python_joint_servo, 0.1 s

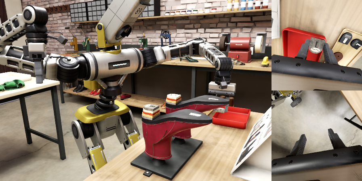R joints 60 123 -14 134 -46 111 -41, 163 -365 306, 3 -8 -100, 94 -33 6, 63. L joints 115 67 -123 104 97 -78 -34, 421 347 85, 0 -1 -100, -92 -38 0, 39. Torso joints 330. Base. Camera 982 -568 462, -77 58 -26, 61 79 -4
right.servo_j([1.044, 2.146, -0.243, 2.334, -0.808, 1.936, -0.723])
right.gripper.move(0.063)
left.servo_j([2.009, 1.165, -2.151, 1.818, 1.698, -1.359, -0.586])
left.gripper.move(0.039)
torso.move(0.330)
base.move(0.000, 0.000, 0.000)

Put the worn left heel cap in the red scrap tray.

right.servo_j([1.100, 2.156, -0.360, 2.349, -0.859, 1.902, -0.715])
left.servo_j([1.947, 1.197, -2.122, 1.788, 1.666, -1.345, -0.701])
left.gripper.move(0.025)
